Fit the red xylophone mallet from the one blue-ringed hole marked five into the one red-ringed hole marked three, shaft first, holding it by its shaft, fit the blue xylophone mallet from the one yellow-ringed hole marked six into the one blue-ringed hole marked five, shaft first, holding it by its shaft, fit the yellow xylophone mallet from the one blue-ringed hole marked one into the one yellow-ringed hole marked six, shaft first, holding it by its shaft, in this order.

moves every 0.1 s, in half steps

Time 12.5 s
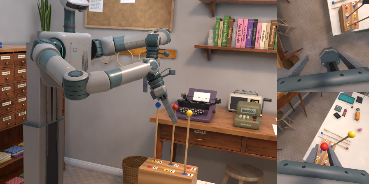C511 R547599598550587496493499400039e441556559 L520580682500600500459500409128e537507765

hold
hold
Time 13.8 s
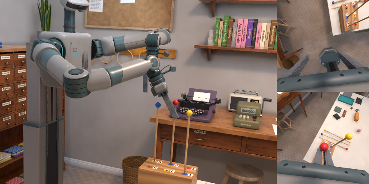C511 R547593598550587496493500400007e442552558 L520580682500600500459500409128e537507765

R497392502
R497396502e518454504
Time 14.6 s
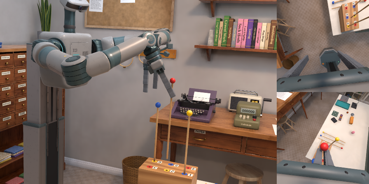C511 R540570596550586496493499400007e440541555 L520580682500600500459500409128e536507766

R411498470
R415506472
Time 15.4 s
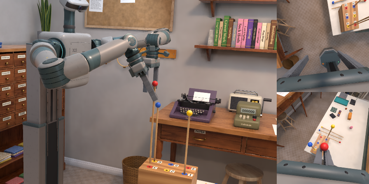C511 R522574589550587496493500400007e423543547 L520580682500600500459500409128e537507766

hold
hold
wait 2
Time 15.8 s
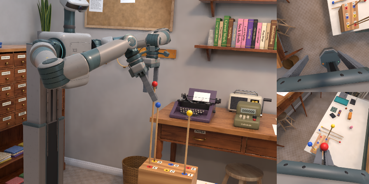C511 R522574589550587496493499400007e423543546 L520580682500600500459500409128e537507765

R497500502
R498502504
R498508504
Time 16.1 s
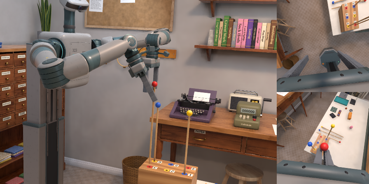C511 R522574589550587496493499400007e422543546 L520580682500600500459500409128e537507765

R500510503
R500512503
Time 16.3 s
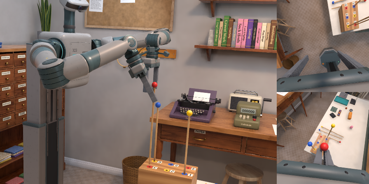C511 R522575589550587496493499400007e422544546 L520580682500600500459500409128e537507765

R498512501
R497512502
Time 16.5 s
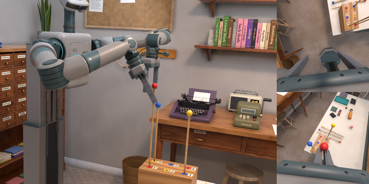C511 R522576589550587496493499400007e422545546 L520580682500600500459500409128e537507765

R497514502
R497514502
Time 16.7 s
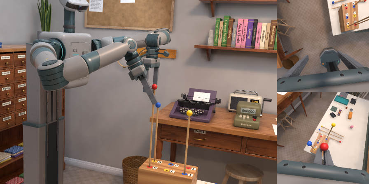C511 R522577589550587496493499400007e422545546 L520580682500600500459500409128e537507765

R497514502
R500510503
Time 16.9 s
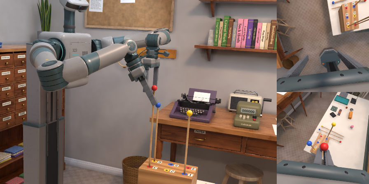C511 R522578589550587496493500400007e421546546 L520580682500600500459500409128e537507765

hold
hold
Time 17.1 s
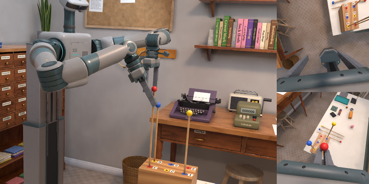C511 R522579589550587496493500400007e421546546 L520580682500600500459500409128e537507765

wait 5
R498498504
hold
hold
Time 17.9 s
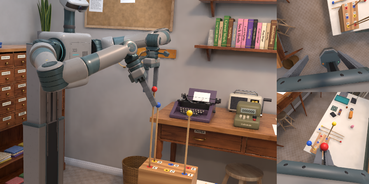C511 R522579589550587496493499400007e422546546 L520580682500600500459500409128e537507765

R497518502
R497540502
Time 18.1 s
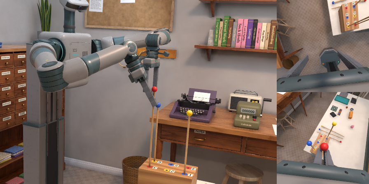C511 R522580590550587496493499400007e422547547 L520580682500600500459500409128e537507765

R498566501
R498580501
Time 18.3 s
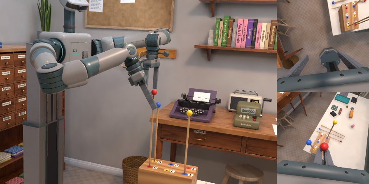C511 R522583590550587496493499400007e421549547 L520580682500600500459500409128e537507765

R498584501
R497578502
